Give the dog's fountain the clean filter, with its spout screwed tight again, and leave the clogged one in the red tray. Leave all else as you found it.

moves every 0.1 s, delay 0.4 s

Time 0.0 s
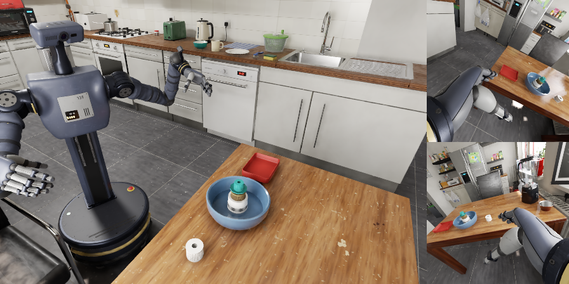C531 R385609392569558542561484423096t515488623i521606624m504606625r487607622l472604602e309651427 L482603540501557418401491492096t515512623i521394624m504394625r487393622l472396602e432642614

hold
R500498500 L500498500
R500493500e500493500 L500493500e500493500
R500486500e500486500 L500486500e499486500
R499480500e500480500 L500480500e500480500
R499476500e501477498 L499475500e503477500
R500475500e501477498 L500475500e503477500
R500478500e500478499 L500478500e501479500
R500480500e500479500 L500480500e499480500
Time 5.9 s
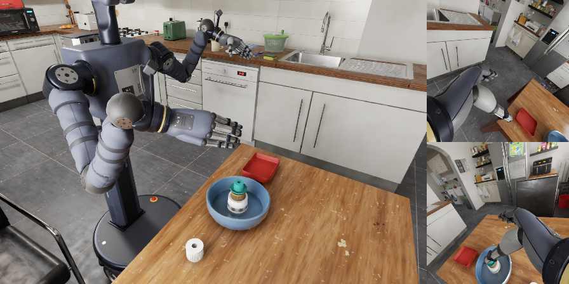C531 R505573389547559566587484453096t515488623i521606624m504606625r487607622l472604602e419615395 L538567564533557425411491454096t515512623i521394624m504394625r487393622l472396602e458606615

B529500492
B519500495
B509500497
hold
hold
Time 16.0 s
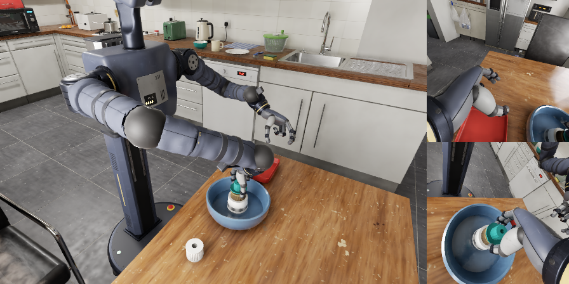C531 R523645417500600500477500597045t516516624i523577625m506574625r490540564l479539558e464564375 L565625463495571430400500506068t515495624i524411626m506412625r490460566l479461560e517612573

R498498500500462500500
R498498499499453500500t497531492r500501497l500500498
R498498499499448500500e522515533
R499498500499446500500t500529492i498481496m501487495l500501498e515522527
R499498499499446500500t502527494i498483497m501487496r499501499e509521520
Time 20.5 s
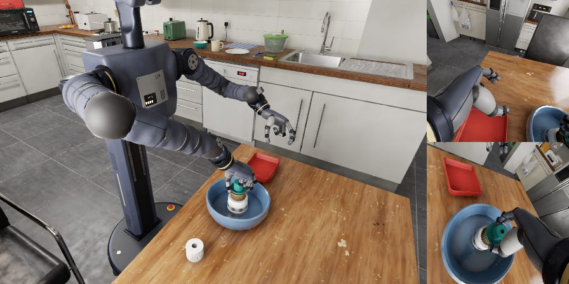C531 R523645417500600499597500525044t515516624i524576625m506573625r490543556l478542551e450552365 L565625463495571430400500506068t515495624i524411626m506412625r490460566l479461560e517612573

R500499500500528500500t500498500m500508499r500499504
R500500500500538500500i500502500l501498505
R500500500500546500500t500501500m500501500r500499506l501499503e524516517
R500500501499550500500t500501500i500499500l501498503
R500500500499552500500m500498500r500499504l501499503
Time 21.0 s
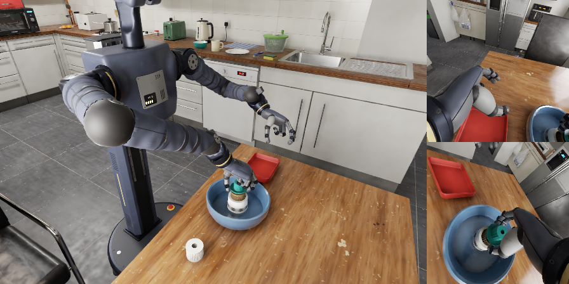C531 R523645417500600500600500506055t515510624i524581626m506579626r490543556l478542551e450556364 L565625463496571430400500506068t515495624i524411626m506412625r490460566l479461560e517612573

R500500500499552501500
R500499500500552501500r500500502l500500502
R500499501500552501500
R499499500499552501500r500500501l500500501e523511531
R499499500499552501500e522496531
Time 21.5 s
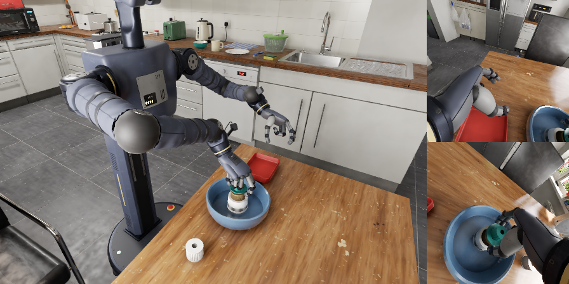C531 R523644417501600501572500430058t515510624i524583626m506584625r490541564l479539557e462565373 L565625463496571430400500506068t515495624i524411626m506412625r490460566l479461560e517612573

R501498501500552500500e515509525
R501497501500552500500e508526519
R499499499500552501500e506521516
R499499499500552501500e506506514
R500498500500552500500e506499510
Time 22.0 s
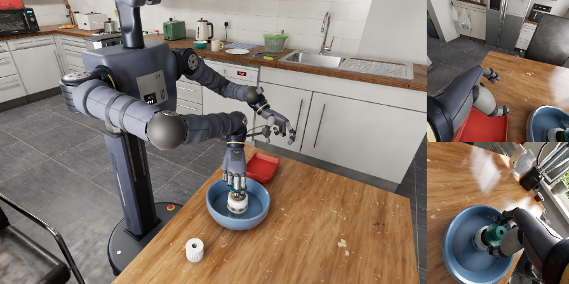C531 R522644417500600500484500401058t515510624i524583626m506583625r490541566l479539559e474571388 L565625463496571430400500506068t515495624i524411626m506412625r490460566l479461560e517612573

R500498500500552500500
R500498499500551499500
R499498499500551500500
R499498499500552500500e489500480
R500498499500552500500
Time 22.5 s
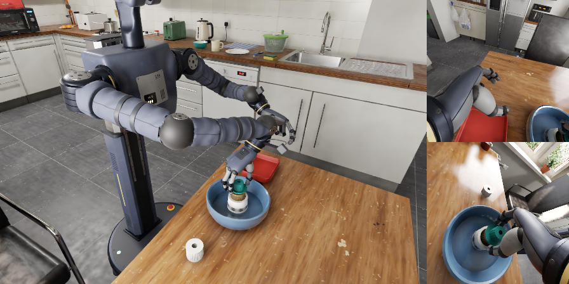C531 R523643417500600500409500458058t515510624i524583626m506583625r490540566l479539559e478578396 L565625463496571430400500506068t515495624i524411626m506412625r490460566l479461560e517612573

R500497499500552499500
R499498500500552499500
R499499499501552500500
R499499499501552499500
R500498500500552499500
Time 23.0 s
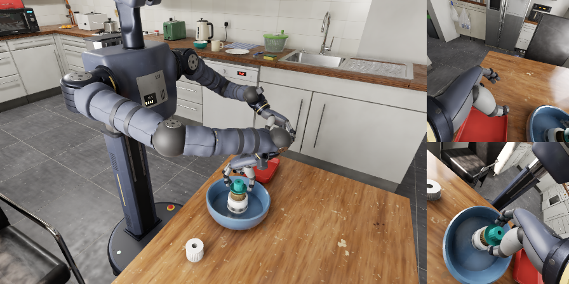C531 R523641417500600499413500550058t515510624i524583626m506583625r490540566l479539559e473580389 L565625463495571430400500506068t515495624i524411626m506412625r490460566l479461560e517612573

R499499500500551499500
R499499500500549499500
R499499501500543499500
R499499501501526499500
R499500501501509499500
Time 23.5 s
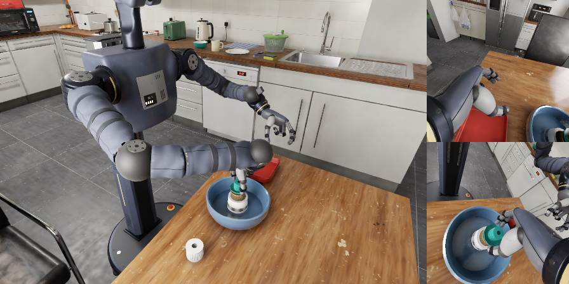C531 R523641417499600499492501600058t515510624i524583626m506583625r490540566l479539559e455583370 L565625463495571430400500506068t515495624i524411626m506412625r490460566l479461560e517612573

hold
hold
Rt500504500i500496500m500496500
R499500500500499500500t500512500i500488500m500488500
Rt500512500i500488500
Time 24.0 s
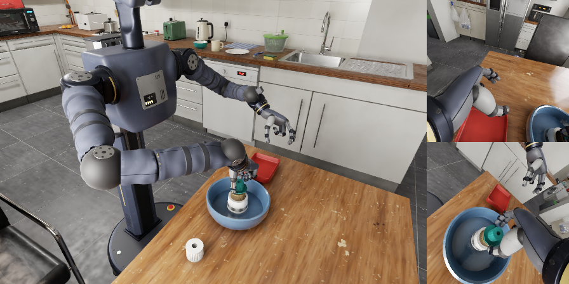C531 R523640417500600500550500587058t515510624i524583626m506583625r490540566l479539559e443581361 L565625463496571430400500506068t515495624i524411626m506412625r490460566l479461560e517612573

R500500500500498500500t500511500i500487500m500488500
Rt500510500i500489500m500489500
R500500500500498500500t500509500i500494500m500495500
Rt500498500i500499500
R500500500500499500500t500506498i499495498m500497498r500500499
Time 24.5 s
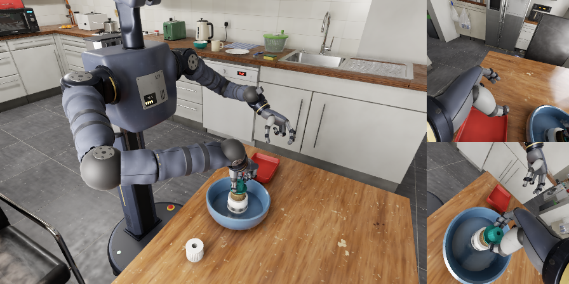C531 R522640417500600500549500587038t515520624i524573626m506573625r490540566l479539559e443581361 L565625463496571430400500506068t515495624i524411626m506412625r490460566l479461560e517612573

R500500500500498500500t501514496i499491497m500493497r500500497l500501498
R500500500t501521494i498488497m500491497l501500497
R500500500500497500500r500500497l501501497
R500499500500494500500t501520494i498488497m500491497r500500497l501501498
R500500500500489500500r500500497l500500498
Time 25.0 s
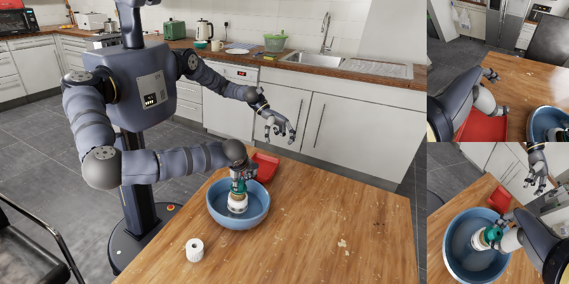C531 R523640417500600500546500589026t515525625i524566626m506566625r490541566l479539559e443581361 L565625463496571430400500506068t515495624i524411626m506412625r490460566l479461560e517612573

R500500500500483500500r500500497l500500498
R500500500499472500500
R500500500499462500500r500501497l500501498
R500500500500454500500
R500500500500450500500
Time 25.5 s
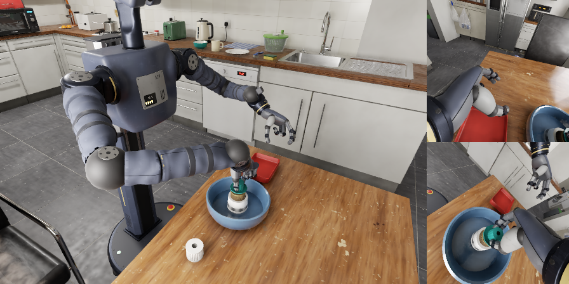C531 R523640417500600501537500593024t516526624i524565626m506564625r490541561l479540555e445582363 L565625463496571430400500506068t515495624i524411626m506412625r490460566l479461560e517612573

R500500500500448500500r499501498l500501498
R500500500499447500500
R500500500499447500500
R500500500499447500500
R500500500499447500500
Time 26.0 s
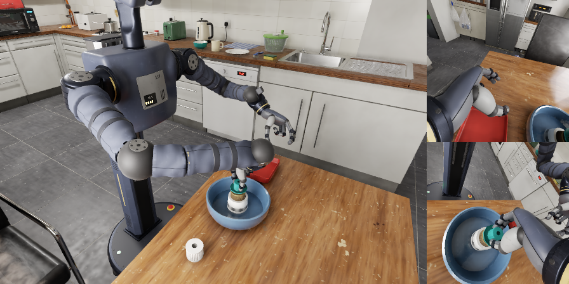C531 R523640417500600501468500595024t516526624i524565626m507564625r490541558l479541552e460583374 L565625463496571430400500506068t515495624i524411626m506412625r490460566l479461560e517612573

R500500499499448499500e516486522
R500500499499448499500
R500500499499447499500
R500500499499447500500e503490502
R500501500500448500500e497498494
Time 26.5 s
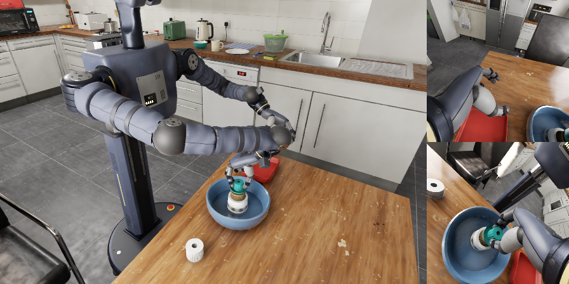C531 R523640418500600501404499527024t516526624i524565626m507564625r490542556l478542551e475579392 L565625463496571430400500506068t515495624i524411626m506412625r490460566l479461560e517612573

R500501500500448500500e493503488
R501500500500448500500e491499484
R501500500500448500500
R501501500500448500500
R501501500500448500500
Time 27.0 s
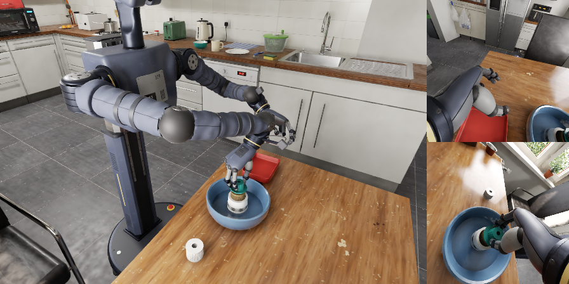C531 R522640417500600500423500436024t516526624i524565626m507564625r490542556l478542551e477573395 L565625463495571430400500506068t515495624i524411626m506412625r490460566l479461560e517612573

R500500500500448500500
R500501500501448500500
R500501500501448500500
R500501500500448500500
R500501500500448500500
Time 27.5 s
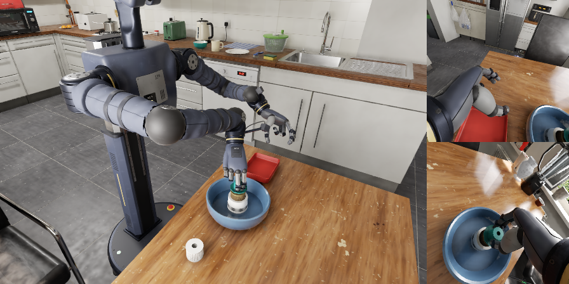C531 R523640417500600500510500400023t515526624i524564626m506564625r490542556l478542551e472567385 L565625463496571430400500506068t515495624i524411626m506412625r490460566l479461560e517612573

R500501500501448500500
R500501500501449500500
R500501500500453500500
R500501500500461500500
R500501500501477500500
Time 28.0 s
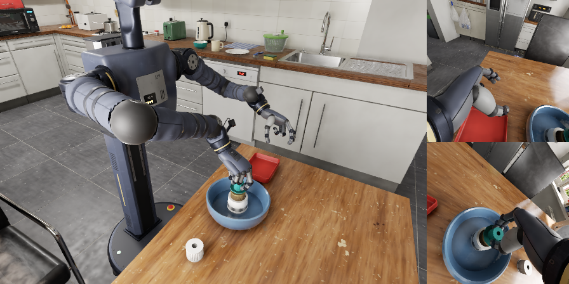C531 R523640417500600499587500451024t515526624i524564626m506564625r490542556l478542551e458558370 L565625463495571430400500506068t515495624i524411626m506412625r490460566l479461560e517612573

hold
hold
hold
R500501500500503501500t500510498i499494499m500496499
R500501500500508501500t500499500i500499500m500499500
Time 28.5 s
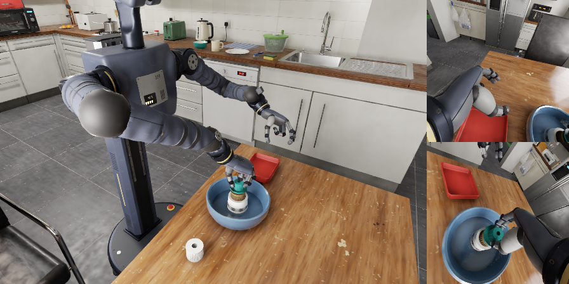C531 R523640417501600500597500524023t515526624i524564626m507564625r490542556l478542551e449550364 L565625463496571430400500506068t515495624i524411626m506412625r490460566l479461560e517612573

R500501500500520501500t500498500i500501500m500501500
R500501500500533500500t501498500i500503500m500503500
R500501499500545500500t501497500i500504500m500503500e518519510
R500500500500552500500t500498500
R501500501499554500500t500499500i499502500m500501500
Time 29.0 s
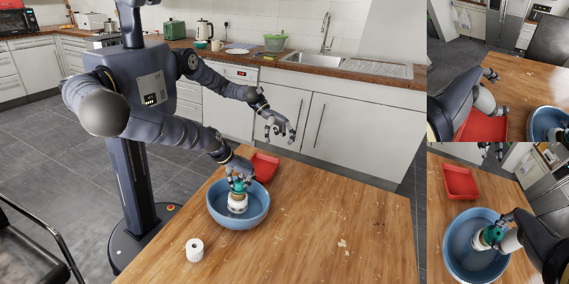C531 R523640417500600500598500520025t515525624i524565626m507565625r490542556l478542551e448551364 L565625463496571430400500506068t515495624i524411626m506412625r490460566l479461560e517612573

R501500501499555500500t500501500i500503500m500501500r500499501l500499501
R500500500499555500500t500501500i500503499m500501500r500498503
R500500500499555500500l500499501
R500500500500555501500l501500502
R500500501500555501500r500501503e522511530
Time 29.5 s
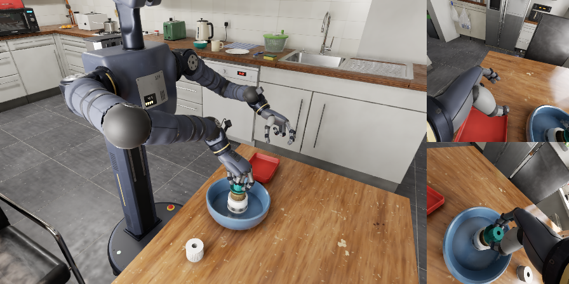C531 R523640417500600501583500444032t515522624i524569626m507569625r490542556l478542551e458560370 L565625463496571430400500506068t515495624i524411626m506412625r490460566l479461560e517612573

R500500501500555501500r500500502e521504531
R500500501499555500500i500499500m500501500r500500502l500500502e514517525
R500500500500554500500r500500502
R499501499500554501500r500500502e506517515
R500500499500554501500r500500502l500500502e505507512
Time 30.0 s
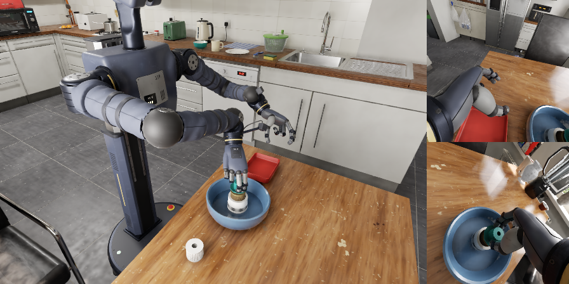C531 R523640417500600501497501400033t516523624i524572625m507570625r490540560l478541553e472569386 L565625463496571430400500506068t515495624i524411626m506412625r490460566l479461560e517612573

R500500500500554500500r500500502e503504506
R500500500500554500500r500500502
R499500499500554500500r500500502l500500502
R499500499500554499500r500500502e489504481
R500500499500554499500e486498474
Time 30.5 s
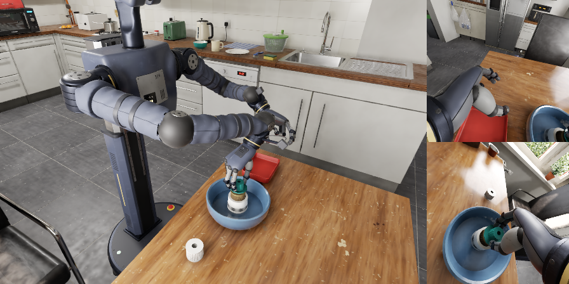C531 R523640417500600500414500449033t515523624i524571625m507571625r490540563l478540556e478576396 L565625463496571430400500506068t515495624i524411626m506412625r490460566l479461560e517612573

R500499499500554500500l501499501
R500500499500554500500
R499500499500554499500
R499500499500554499500e459510460
R499500499501554499500
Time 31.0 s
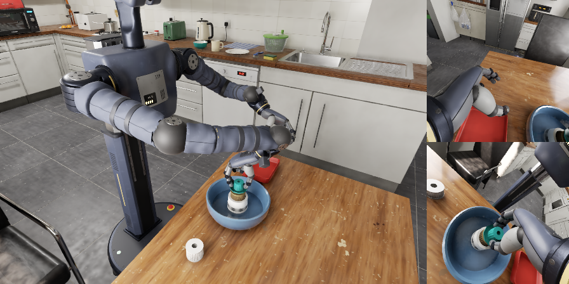C531 R523640418500600500411500545033t515523624i524571625m507571625r490540566l478540558e474578389 L565625463496571430400500506068t515495624i524411626m506412625r490460566l479461560e517612573

R500499500501553499500
R499499500500550499500t500499500
R499499501500544498500
R499499501500527498500
Rl500500501
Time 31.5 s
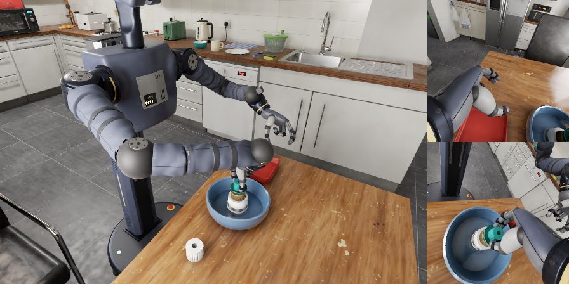C531 R523641417499600499490500600032t515524624i524571625m507571625r490540566l479539559e456582370 L565625463495571430400500506068t515495624i524411626m506412625r490460566l479461560e517612573

hold
R500501501
hold
hold
R499500500
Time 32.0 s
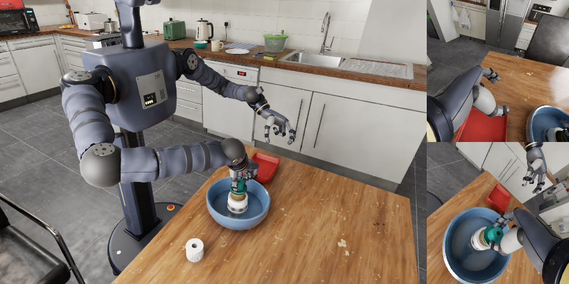C531 R523640417500600500550500587033t515523624i524571625m507571625r490540566l479539559e443579361 L565625463496571430400500506068t515495624i524411626m506412625r490460566l479461560e517612573

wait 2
Rt500505500i500496500m500495500
R499500500500499500500
R499500500500497500500i500495500m500494500
R500500500500494500500t500499500i500495500m500499500
R500500501500489500500i500495500
R500500500500482500500t500508498i499498499m500496498r500500499l501500499
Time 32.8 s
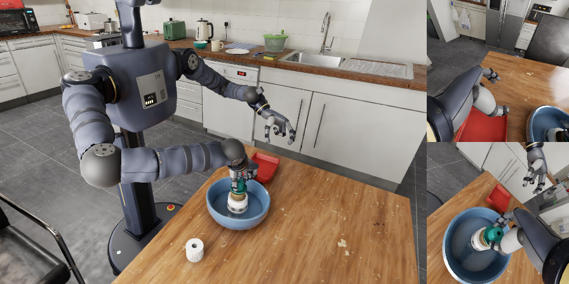C531 R523640417500600500549500587031t515524624i524570625m507570626r490540566l478539560e443579361 L565625463496571430400500506068t515495624i524411626m506412625r490460566l479461560e517612573

R500500499500472500500t501517496i499496498m499493497r500500497l501500497
R500500499500462500500i499495498m499493497
R500500500500454500500i499493498m500492497r500500497l501500497
R500500501500450500500i499492498r500500497l500500498
R500499501499448500500t500514496l500500498
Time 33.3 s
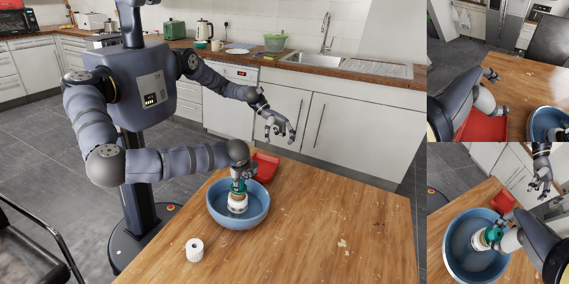C531 R522640418500600500534500594026t515524624i524565626m507566626r490540566l479539560e446581363 L565625463496571430400500506068t515495624i524411626m506412625r490460566l479461560e517612573

R500499500499447500500t500517495i499491498m500491497r500500497l500500498
R499499500499447500500t500519495l500501498
R499499500499448500500i499490497r500501497l500501498
R500500500499448500500t500519494i499491497l500501498
R500500500499447500500m499491497r500501498l500501498
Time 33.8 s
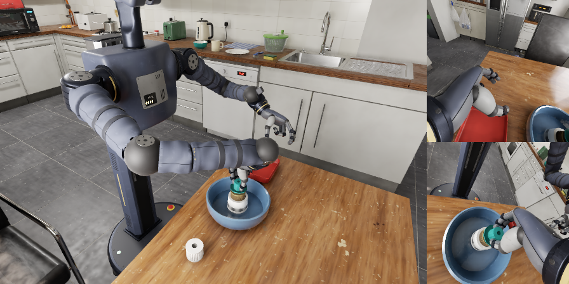C531 R523640417500600500454500589024t516527624i523566625m506565625r490540561l479540555e463581377 L565625463496571430400500506068t515495624i524411626m506412625r490460566l479461560e517612573

R500499500499447500500
R500499500499447500500
R499500500499447500500t499519494r500501499e502490502
R499499500499447499500e499493495
R499500500500447499500e494499488
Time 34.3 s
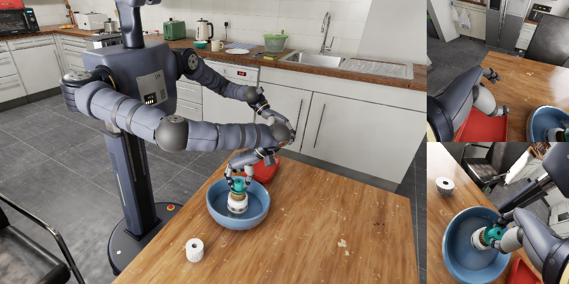C531 R522640417500600501401500512023t516527624i524566625m506565625r490541558l478541552e476577393 L565625463496571430400500506068t515495624i524411626m506412625r490460566l479461560e517612573

R500499500500447499500r499501499
R500499500500447499500
R500499500499447499500
R500499500499448500500
R500499500500448500500e483483476
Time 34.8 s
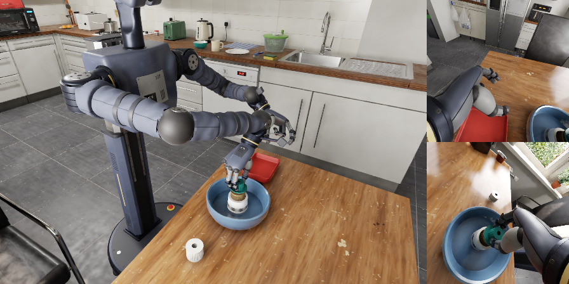C531 R522640417500600501434500425023t516527624i524566625m506565625r490542556l478542551e477573393 L565625463495571430400500506068t515495624i524411626m506412625r490460566l479461560e517612573

R500499500501448500500
R499499500501448500500
R499499500500448500500
R500500500500448500500
R500500500501448500500
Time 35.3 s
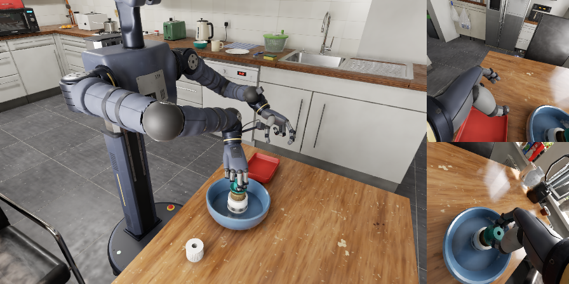C531 R523640417500600500524500403023t515527624i524566625m506565625r490542556l478542551e470564383 L565625463495571430400500506068t515495624i524411626m506412625r490460566l479461560e517612573

R499499500501448500500
R499500500501451500500e476480486
R499500500501457500500
R500499500501474499500
R500499500501490500500
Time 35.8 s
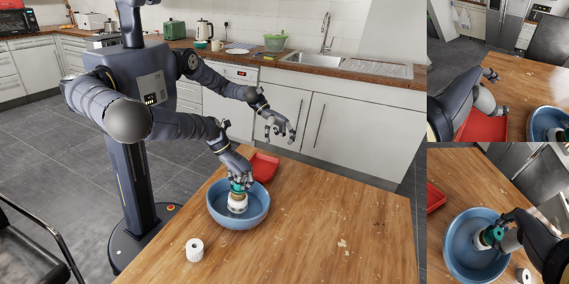C531 R523640417499600499594501465023t515527624i524566625m506565625r490542556l478542551e455556368 L565625463495571430400500506068t515495624i524411626m506412625r490460566l479461560e517612573

hold
hold
R500499500500504500500t499514496i499493498m500493497
R500500500500509500500t500505499i500498499m500497499
R500500500500520500500t500499500i500501500m500501500
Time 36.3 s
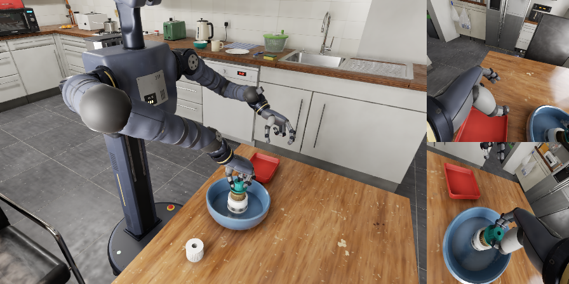C531 R522640417500600500597500525023t515528624i524566625m506565626r490542556l478542551e449548365 L565625463495571430400500506068t515495624i524411626m506412625r490460566l479461560e517612573

R500500500500532500500t501498500i500503500m500502500
R500500500500542500500t501497500i500504500m500503500e517517509
R500500501500548500500
R500500501500551500500t501499500i500501500
R500500500499551500500m500502500r500500503l500499502
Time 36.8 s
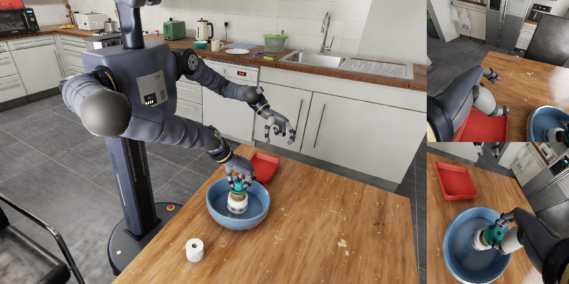C531 R522640417500600500599500511025t513526624i524567625m506566626r490542556l478542551e449551365 L565625463496571430400500506068t515495624i524411626m506412625r490460566l479461560e517612573

R500500500499551500500r500499504l501498505
R500500500499551501500r500498507l500499504
R500501501500551501500l500500503
R500501501500551501500r500499504l500500502
R499501501500551501500e520504528
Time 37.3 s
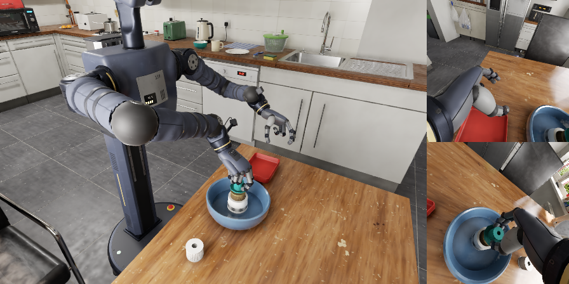C531 R523640417500600501573500432031t515524624i524570625m506570626r490542557l478541552e461560373 L565625463496571430400500506068t515495624i524411626m506412625r490460566l479461560e517612573

R500500500499551501500r500500502l501500502
R501498500499551500500i500501501e510523519
R499500500500550500500
R498501499500550500500r500500501l500499501e506514513
R500501499500550500500
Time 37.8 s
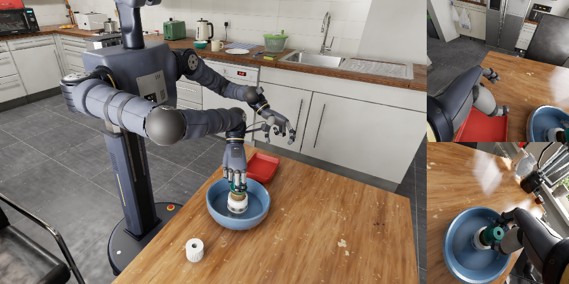C531 R522640417500600501488501401032t515524624i524570625m506571626r490540564l478540557e474568387 L565625463496571430400500506068t515495624i524411626m506412625r490460566l479461560e517612573

R500500500500551500500e503506506
R500501500501551500500
R500500500500550500500
R499500499500549500500e489507484
R500500499500548499500e488501478
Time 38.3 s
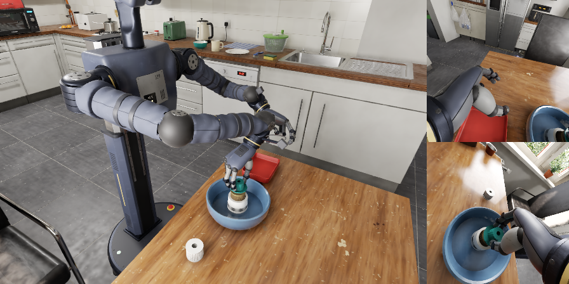C531 R522640417500600500413500451033t515523624i524571626m506571626r490540566l478539559e477576395 L565625463496571430400500506068t515495624i524411626m506412625r490460566l479461560e517612573

R500499499500543500500
R499499499500526500500
R499500500500510500500
hold
hold
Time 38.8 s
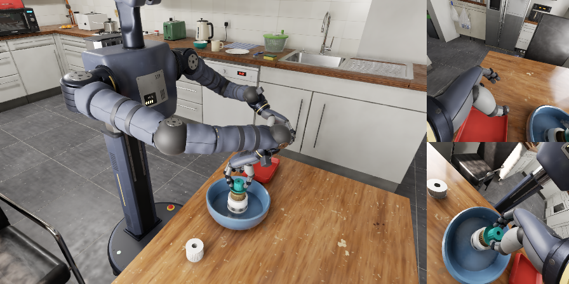C531 R523640418500600500409500540033t515523624i524571626m506571626r490540566l478539559e474579390 L565625463495571430400500506068t515495624i524411626m506412625r490460566l479461560e517612573

hold
hold
R500500499
hold
hold
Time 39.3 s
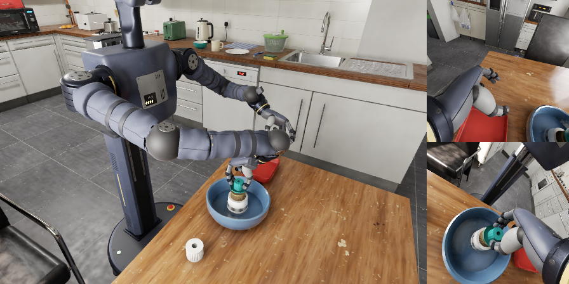C531 R522640418499600500421500561033t515523624i524571626m506571626r490540566l478539559e471580386 L565625463495571430400500506068t515495624i524411626m506412625r490460566l479461560e517612573

hold
R500500499500499499500t500504501i500493500m500494500
R500500499500498499500
R500499500500497500500t500505500i500493499m500494499
R500499500500494500500i499496499m500498499l501500500
R500500500500489500500t501512497i499493498m500495498r500500498l501500499
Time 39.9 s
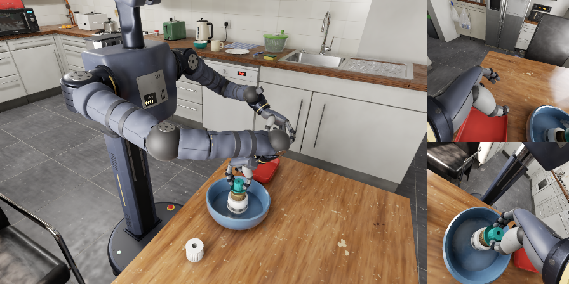C531 R522640417500600500421500561032t515523624i524571626m506571626r490540566l478539559e471580386 L565625463496571430400500506068t515495624i524411626m506412625r490460566l479461560e517612573

R500500500500483500500t501519494i498490497m500492497r500500497l501500497
R500500500500472500500t501521493i499488496m500491496e512491516
R500499500500462500500t501521493i498487496m500490496r500500497l501500497
R500499500500455500500r500500497
R500499500500452500500l501501498
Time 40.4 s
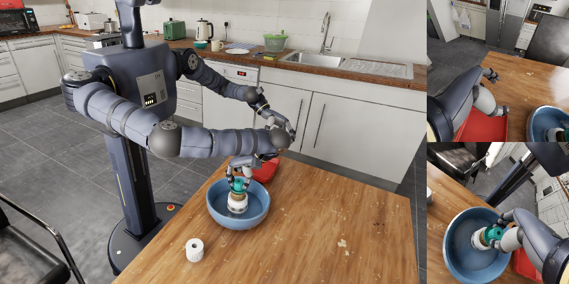C531 R523640417500600500413500550024t515527625i524566626m506566625r490540565l479539559e472579387 L565625463496571430400500506068t515495624i524411626m506412625r490460566l479461560e517612573

R499499500499451500500r500500497l500500498
R499499500499450500500e501496500
R500500500500450500500m500491497r500501497l500500498e496499493
R500500500500451500500e494502489
R500499499500451500500
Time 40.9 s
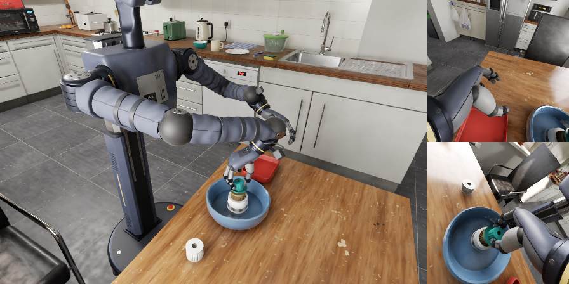C531 R523640417500600501403500477023t515527624i524565626m506565625r490540561l479540555e478575395 L565625463495571430400500506068t515495624i524411626m506412625r490460566l479461560e517612573

R500499500500451500500r500501498l500501499
R500500500500451500500e490484482
R500500500500451500500
R500500499500451500500r500502499l500501499
R500500499500451500500
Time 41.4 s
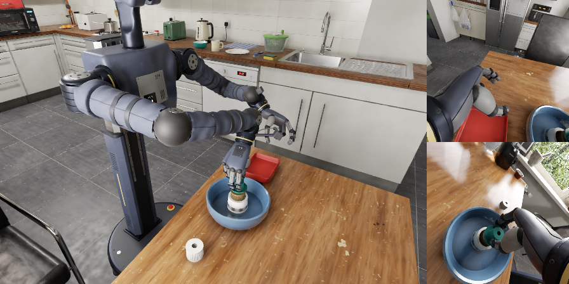C531 R523640417500600500460500408023t515527624i523565626m506565625r490541558l479540552e476572391 L565625463495571430400500506068t515495624i524411626m506412625r490460566l479461560e517612573

R500500500500451500500
R500500500500451500500
R500500499500450500500
R500499499501451500500
R500498500501455500500
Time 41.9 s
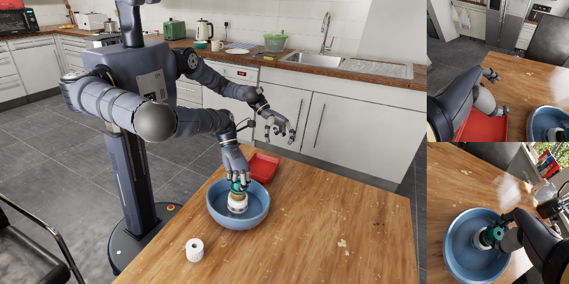C531 R523640417500600500548500412023t515527624i523565626m506565625r490543556l478541551e468563380 L565625463495571430400500506068t515495624i524411626m506412625r490460566l479461560e517612573

R500497500500460500500
R500495499500469500500
R500495499501478500500
R501497499501488500500
hold
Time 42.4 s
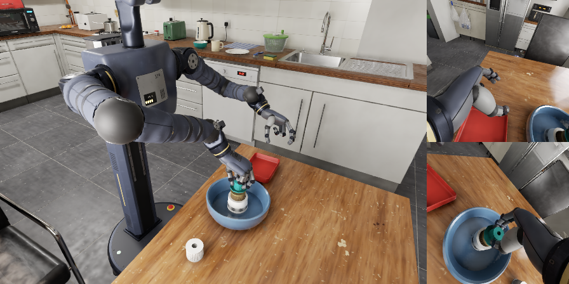C531 R523640417500600500598500481023t515527624i524565626m506565625r490543556l478542551e454556367 L565625463495571430400500506068t515495624i524411626m506412625r490460566l479461560e517612573

hold
hold
R500487500
R499475498500501500500
R493473490500503500500
